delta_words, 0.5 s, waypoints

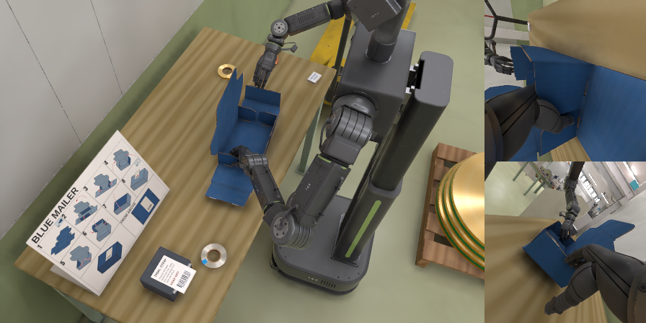R 96 1227 1195, -24 95 -22, -28 -28 -92, 75, tips 13 -4 104, 18 83 105, 3 83 105, -10 83 102, -23 82 89. L -18 1301 858, -66 73 16, -39 -16 -91, 0, tips 13 -34 104, 18 -45 106, 4 -42 105, -10 -40 102, -24 -40 91. Base. Camera 1328, 1 83 55, 100 -1 0

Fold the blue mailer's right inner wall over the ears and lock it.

R left 30 up 20 near 90 tipnear 8 ccw 2 tipleft 9 open 1t500500500i500501499m500500500r500500500l500502499 L down 5 near 2 tipaway 0 open 1t503474487i498518491m500505498r500502499l500499500 B500500500
